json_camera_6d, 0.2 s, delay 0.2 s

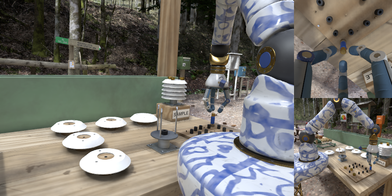R 284 45 899, -4 99 16, -82 -13 55, 29, tips 0 -23 147, 19 11 146, -19 11 146. Camera 266, 4 -99 -16
{"arm": {"position": [0.284, 0.045, 0.899], "rotation": [-0.567, 0.109, -0.816, -0.822, -0.128, 0.554], "gripper": 0.029, "thumb": [0.000, -0.023, 0.147], "index": [0.019, 0.011, 0.146], "middle": [-0.019, 0.011, 0.146]}}

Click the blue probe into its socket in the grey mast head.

{"arm": {"position": [0.282, 0.059, 0.903], "rotation": [-0.567, 0.111, -0.817, -0.823, -0.129, 0.553], "gripper": 0.029, "thumb": [0.000, -0.023, 0.146], "index": [0.020, 0.011, 0.146], "middle": [-0.020, 0.012, 0.146]}}
